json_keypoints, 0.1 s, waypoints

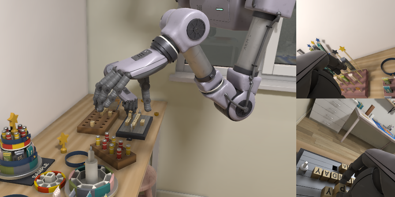R 203 -444 70, -2 2 -100, -62 79 3, 4, tips 16 33 124, 21 58 126, 5 45 63, -12 42 56, -28 40 51. L 439 260 394, 17 0 -99, -99 0 -17, 96, tips 15 12 123, 26 -105 124, 5 -106 125, -16 -106 122, -40 -102 103. Base. Camera 603 833 620, -34 -88 -33, -94 35 5
{"right": {"points": [205.9, -447.5, 190.2, 210.7, -453.8, 69.8, 196.1, -435.1, 70.6], "thumb": [15.9, 32.7, 123.9], "index": [21.4, 58.5, 125.6], "middle": [5.0, 44.6, 63.0], "ring": [-11.7, 42.5, 55.9], "little": [-27.7, 39.9, 50.6]}, "left": {"points": [418.9, 260.1, 512.2, 382.1, 259.9, 384.1, 496.4, 260.2, 403.8], "thumb": [15.0, 12.0, 123.1], "index": [25.9, -105.4, 124.4], "middle": [5.0, -106.2, 125.3], "ring": [-16.1, -106.3, 121.7], "little": [-39.7, -102.0, 103.2]}, "base": [0.0, 0.0, 0.000]}

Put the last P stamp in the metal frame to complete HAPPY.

{"right": {"points": [205.6, -447.7, 182.2, 210.2, -452.5, 61.9, 197.9, -436.8, 62.5], "thumb": [19.1, 47.0, 119.1], "index": [20.4, 44.3, 119.6], "ring": [-11.6, 42.5, 55.8], "little": [-27.5, 40.0, 50.5]}, "left": {"points": [420.1, 259.9, 512.5, 382.2, 260.0, 384.7, 496.7, 260.1, 403.4]}, "base": [0.2, 0.4, 0.000]}
